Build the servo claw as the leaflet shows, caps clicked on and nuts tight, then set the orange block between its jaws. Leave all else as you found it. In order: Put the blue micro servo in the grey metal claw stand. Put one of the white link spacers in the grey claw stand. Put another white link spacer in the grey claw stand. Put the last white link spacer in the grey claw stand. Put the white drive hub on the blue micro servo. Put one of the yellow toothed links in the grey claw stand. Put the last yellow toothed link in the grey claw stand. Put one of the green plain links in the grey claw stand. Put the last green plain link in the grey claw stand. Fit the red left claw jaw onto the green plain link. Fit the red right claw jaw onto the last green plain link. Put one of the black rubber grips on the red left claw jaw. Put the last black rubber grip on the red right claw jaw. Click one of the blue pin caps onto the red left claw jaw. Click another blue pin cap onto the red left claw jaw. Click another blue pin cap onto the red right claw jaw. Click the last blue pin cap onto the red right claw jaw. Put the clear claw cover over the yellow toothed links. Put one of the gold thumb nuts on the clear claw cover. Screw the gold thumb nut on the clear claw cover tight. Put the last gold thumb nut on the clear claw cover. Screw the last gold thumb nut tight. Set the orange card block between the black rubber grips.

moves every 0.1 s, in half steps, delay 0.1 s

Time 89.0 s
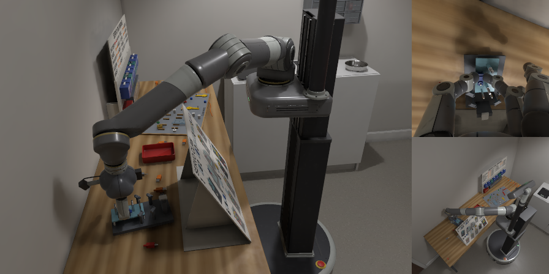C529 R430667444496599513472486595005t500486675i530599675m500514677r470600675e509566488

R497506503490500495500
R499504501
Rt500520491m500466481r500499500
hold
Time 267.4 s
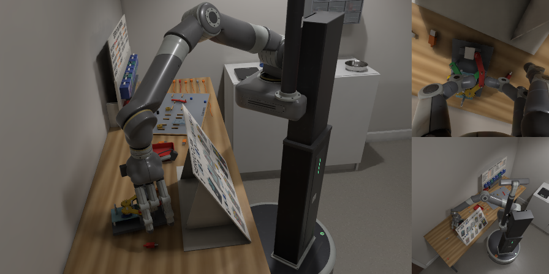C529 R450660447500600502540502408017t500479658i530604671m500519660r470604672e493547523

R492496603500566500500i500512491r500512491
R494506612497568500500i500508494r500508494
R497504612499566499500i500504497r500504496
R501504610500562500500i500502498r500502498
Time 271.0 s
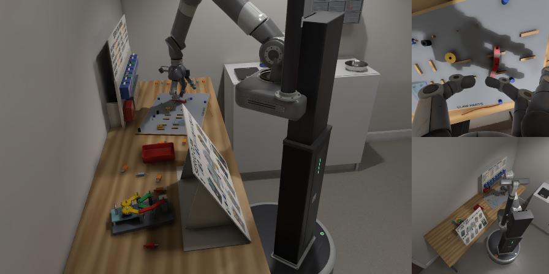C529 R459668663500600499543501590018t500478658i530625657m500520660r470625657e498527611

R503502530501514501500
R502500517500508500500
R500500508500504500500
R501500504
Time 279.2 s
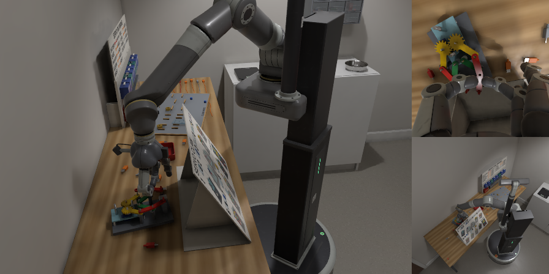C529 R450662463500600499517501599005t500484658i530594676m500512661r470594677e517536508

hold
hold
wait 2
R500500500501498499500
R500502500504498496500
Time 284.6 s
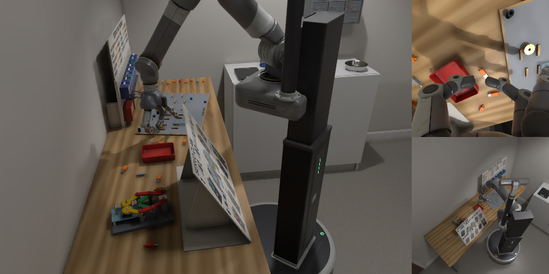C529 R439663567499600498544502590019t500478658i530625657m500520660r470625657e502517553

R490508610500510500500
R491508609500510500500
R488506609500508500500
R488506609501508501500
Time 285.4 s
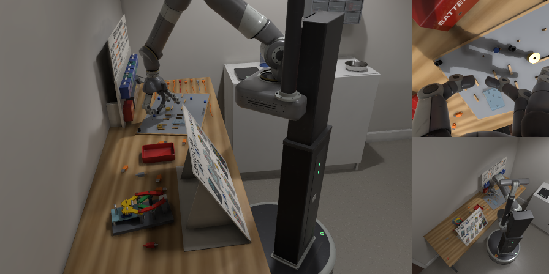C529 R435666616499600497556503583019t500478658i530625657m500520660r470625657e491524578

R492504583501508501500
R495504565501506501500
R498502545500504500500
R497500530
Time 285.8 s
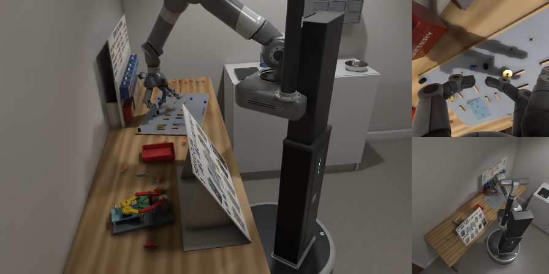C529 R433667633498600497560503580019t500478658i530625657m500520660r470625657e488529588

R499502514
R498502507501502501500
R498500504
hold
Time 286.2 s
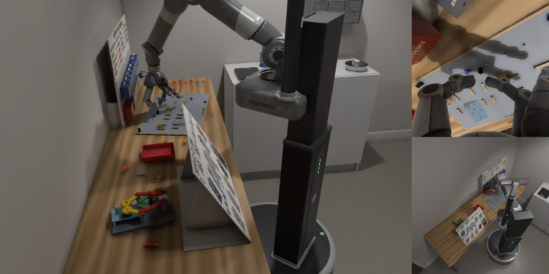C529 R432668636498600498561503579019t500478658i530625657m500520660r470625657e487531591

hold
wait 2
R500512503
R500524503
R501532501
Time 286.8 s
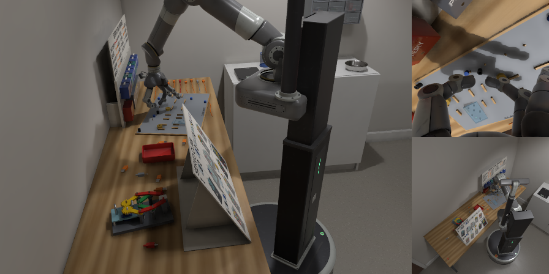C529 R432669637498600498561503579019t500478658i530625657m500520660r470625657e487531591

R500532500500498500500
R499526499
R500516500500500500500
R501508501
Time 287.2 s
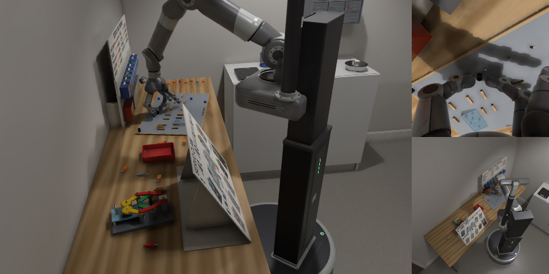C529 R432676637498600497561503579019t500478658i530625657m500520660r470625657e485535593

hold
R500500500
Rt500504500m500495500
Rt500505500
Rt500505500m500495500
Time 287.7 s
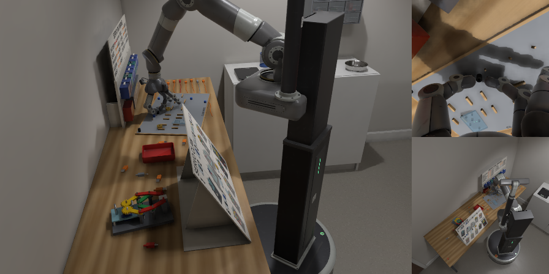C529 R432676637498600498561503579015t500479658i530625657m500518660r470625657e484536593

Rt500504500m500495500
Rt500504500m500495500
Rt500504500m500495500
Rt500500498m500497498r500499501
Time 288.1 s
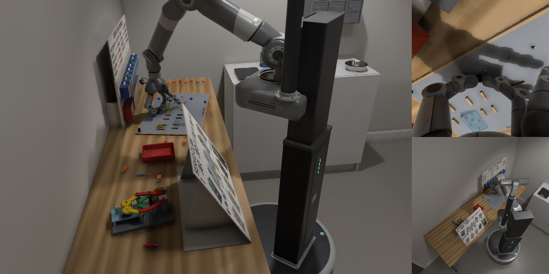C529 R432676637498600498561503579006t500484659i530625657m500513661r470625657e484536593

Rt500501497i500497503m500495496r500495504
R500500500i500495504r500493506
R500494500t500504498i500494505m500495498r500492506
R500486500i500494505r500492506
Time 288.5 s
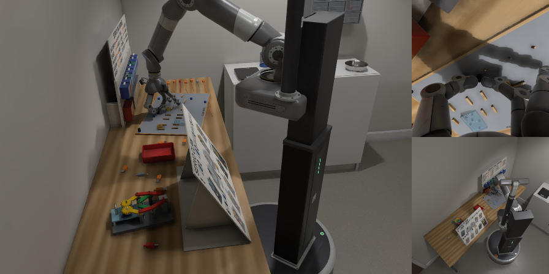C529 R432676637498600498561503579005t500483657i530621660m500511659r470620661e484536593

R500478500t500505498i500492506m500494498r500492506
R500472500t500505498i500492506m500493497r500492505
R500472500t500506497i500493505m500492496r500492505
R501474499i500493505m500491495r500492505
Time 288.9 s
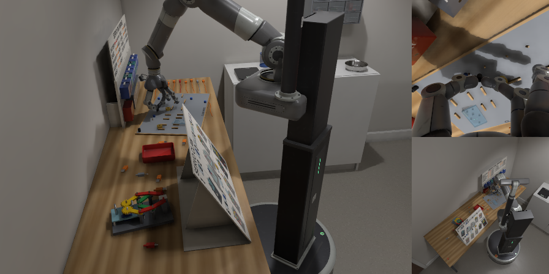C529 R432670637498600498561503579004t500484658i530612667m500511660r470609669e486532591

R501486499t500507497i500493504r500493504
Rm500490495r500492504
Ri500496502r500492504
Ri500494503r500493503
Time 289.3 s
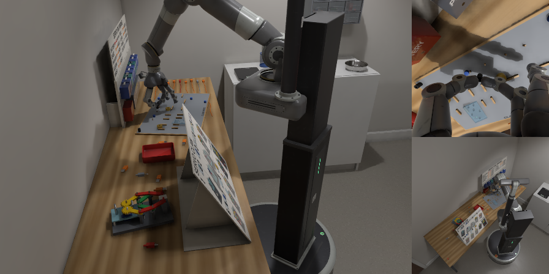C529 R432668637498600498561503579004t500484658i530605672m500512660r470601673e487531591

R501498499i500493503
R504496483500498500500
R504496463500496500500i500495502r500499501
R508494438500492500500
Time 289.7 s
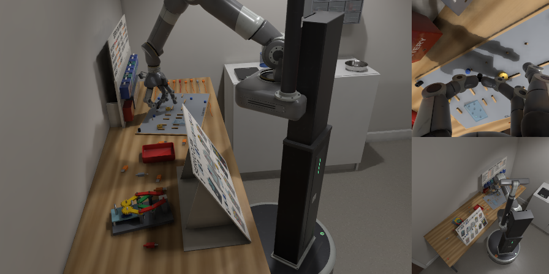C529 R433668634498600497560503580004t500484658i530597675m500512660r470595675e488530590

R512494416500490500500
R514492400500488500500
R516492393500488500500
R516492390501486499500
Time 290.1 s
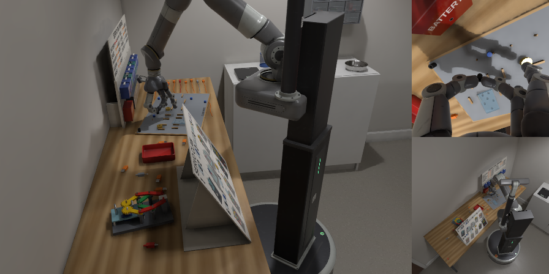C529 R436667615498600497553503585004t500484658i530596676m500512660r470595676e491525581

R516494390500486497500
R516494390499488499500
R516492390500488500500
R516492390500486500500
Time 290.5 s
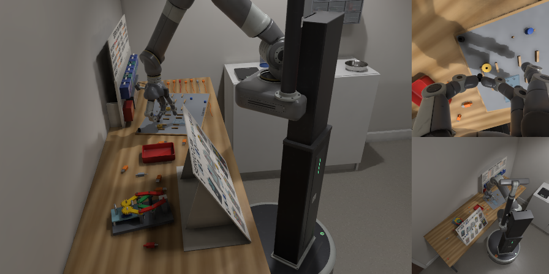C529 R440665587499600498544503590004t500484659i530595676m500512660r470595676e498518565

R516492390499486499500
R516494390499486499500
R516494390499486499500
R517492389499488499500
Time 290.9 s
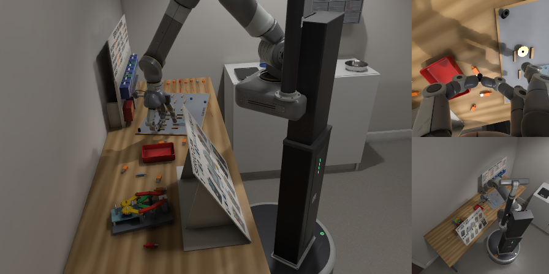C529 R443663566499600498535503594004t500484659i530595676m500511660r470595676e502516557

R517492389499488501500
R516492390499486501500
R516492390500486500500
R516492390500486500500
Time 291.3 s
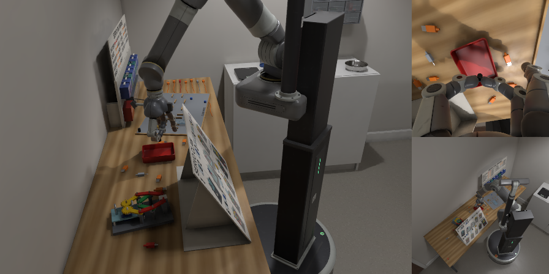C529 R447662541499600497525503597004t500484659i530595676m500511660r470595676e508515546

R516494390499486499500
R516492390499486499500
R516492390499488501500
R517494389499488501500
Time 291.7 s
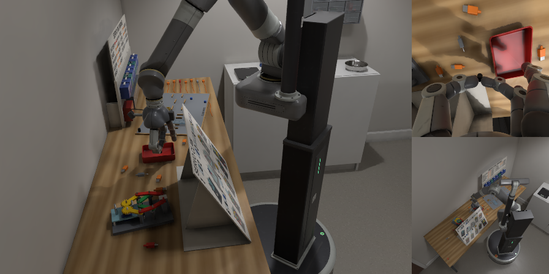C529 R451660514500600497514503599004t500484659i530595676m500511660r470595676e514517533

R516494390500486500500
R514492392500486500500
R516492390499486501500
R517492389497488500500
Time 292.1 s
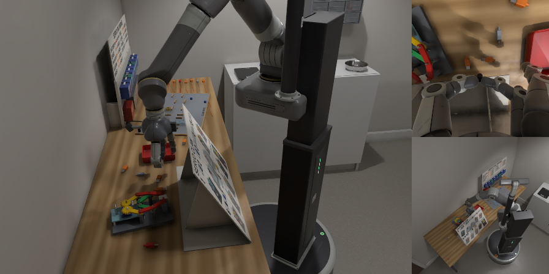C529 R454658489500600497503503600004t500484659i530595676m500511660r470595676e519521523

R516492390499488499500
R516494393500486500500
R517494397499486501500
R515494413499490501500
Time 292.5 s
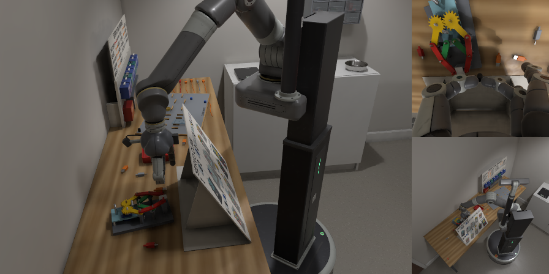C529 R458657468501600497495503600004t500484659i530595676m500511660r470595676e521526515

R508496432499492501500
R506502456
R502508476499496499500
R502508490
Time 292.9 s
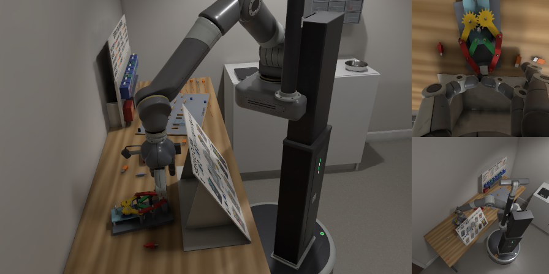C529 R460657455500600497490503599004t500484659i530595676m500511660r470595676e522531509

R500508497
R500506500499500501500
hold
hold
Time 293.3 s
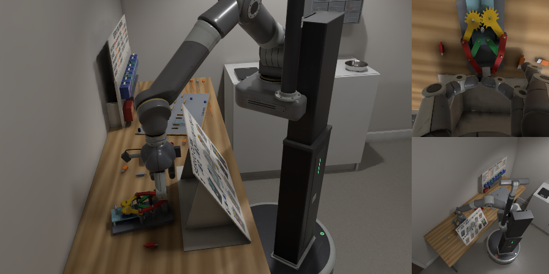C529 R460658454500600497489503599004t500484659i530595676m500511660r470595676e521533508

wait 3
Rt500507495i500499501m500491495
hold
hold
R501504499
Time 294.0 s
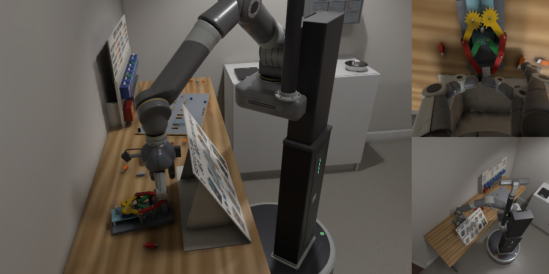C529 R460658454500600497489503599004t500484658i530595676m500512660r470595676e521533509

R501508499503502500500
R501508499
R500508500500500500500
R499510501
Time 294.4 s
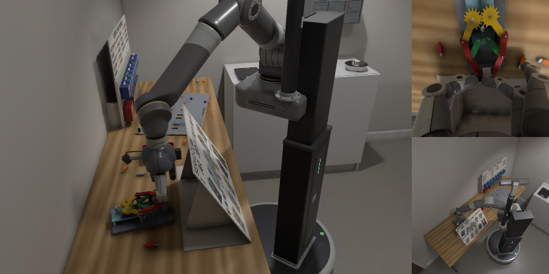C529 R460660453500600498489502599004t500484658i530595677m500512660r470595676e521534507

R500512503
R500510500
R501508499
hold
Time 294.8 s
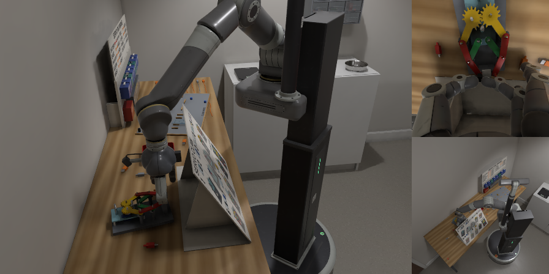C529 R460662454500600497489503599004t500484658i530595677m500512660r470595676e521535507

hold
Rt500503498m500495498
R501504501t500500501m500499500
Rt500498500m500501500
Rt500497500m500503500
Rt500495500m500505500
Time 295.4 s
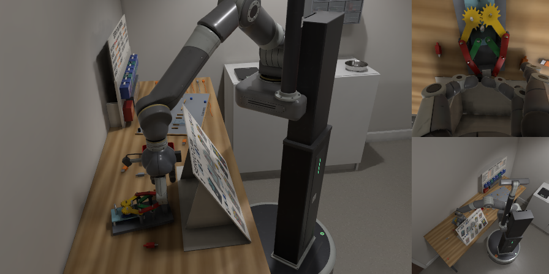C529 R460663454500600497489503599006t500483658i530595677m500513660r470595676e521535507

hold
Rt500498500i500506497m500504500r500505497
Ri500517491m500502500r500516491
R499490501t500499500i500520488m500503500r500520488
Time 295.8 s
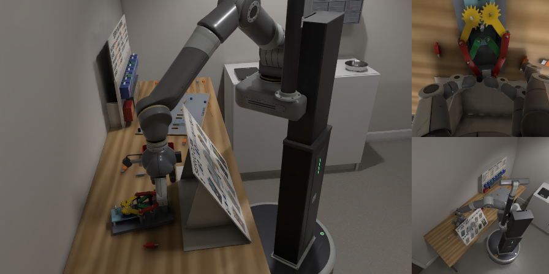C529 R460663454500600497489503599014t500479658i530598675m500517660r470597675e521535507

R498472504500498500500i500519487r500519488
R495468524500484500500t500499500i500514490r500512492
R484478556500462500500i500510492r500509494
R472494585500446500500r500507495
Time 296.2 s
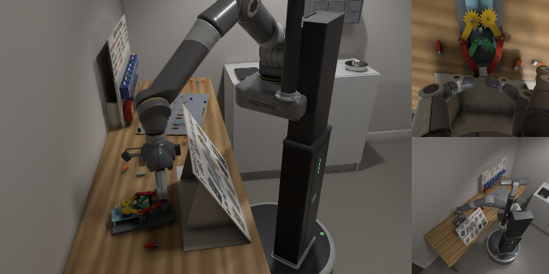C529 R458658460500600498475502597017t500479658i530621660m500519660r470620661e519530512

R466502599500436500500i500503497
R467506603500432500500
R467508606501430499500r500501499
R467508606501430499500r500502498
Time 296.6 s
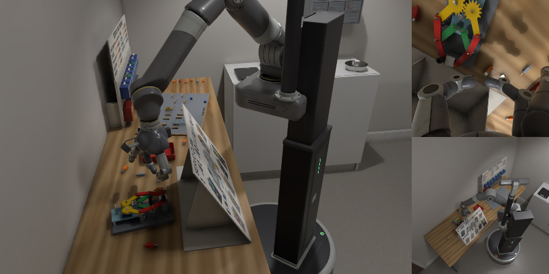C529 R452659479501600498436502576017t500479658i530624657m500519660r470623659e513525522

R467508606499432499500
R467508606500432500500
R467508606501430499500r500503497
R467506603501430499500
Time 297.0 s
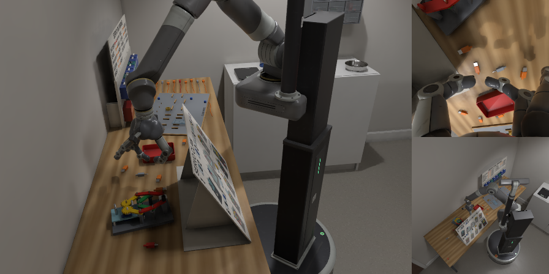C529 R443661506502600499403503525017t500479658i530624657m500519660r470623659e502522541

R467508606500432500500
R469508608500432500500
R467508606501432499500
R467508606501430499500
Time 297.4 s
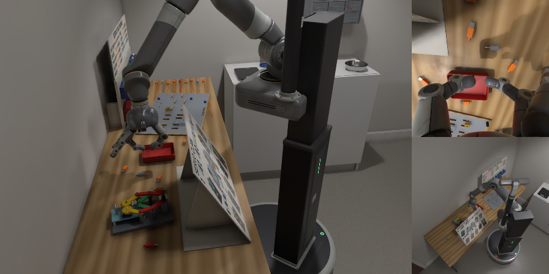C529 R437662526503600500402503479017t500479658i530624657m500519660r470623659e497521553

R467508606500430500500
R467508606500432500500
R467508606500432500500
R467510606500430500500
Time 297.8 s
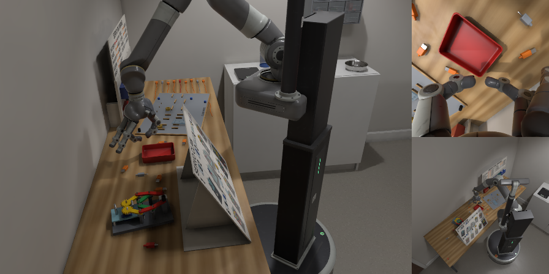C529 R429664550502600502427503432017t500479658i530624657m500519660r470623659e492523570

R467510606501430501500
R467508603501432501500
R469508602500434500500
R471506592500440500500
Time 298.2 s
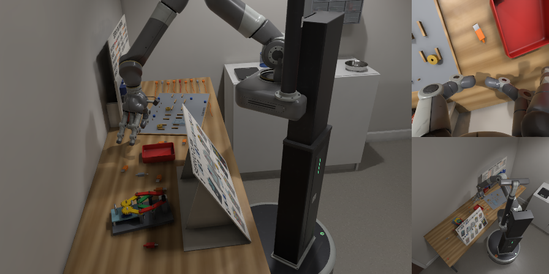C529 R421666576501600503479503402017t500479658i530624657m500519660r470623659e489528591

R477506575500452500500
R484504553501464501500
R489502535501476501500
R494500520501486501500
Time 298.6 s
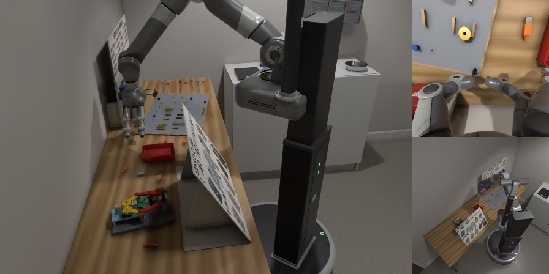C529 R417667588500600503507503400017t500479658i530624657m500519660r470622659e489531599

R498500513500494500500
R498500507500498500500
R498500504500498500500
hold
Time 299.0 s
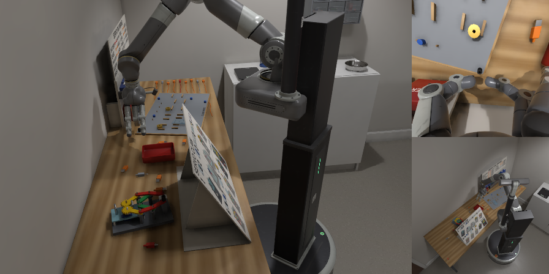C529 R416667590500600503512503401017t500479658i530624657m500519660r470622659e489532601

hold
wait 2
R500512500
R500526500
R500532500
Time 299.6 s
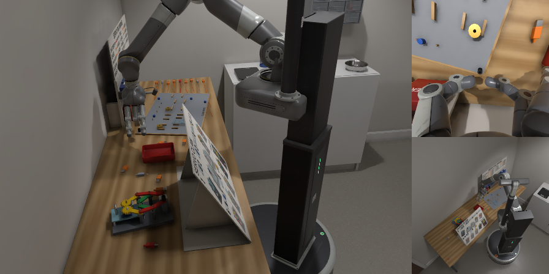C529 R416668591500600503512503401017t500479658i530624657m500519660r470622659e489533601

R500532500501500501500
R503526500
R501518501
hold
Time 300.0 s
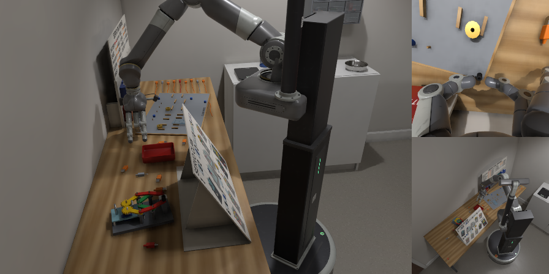C529 R416675590500600503512503401017t500479658i530624657m500519660r470622659e486537601

R500502500
Rt500504500m500496500r500502498
Rt500505500m500495500
Rm500495500
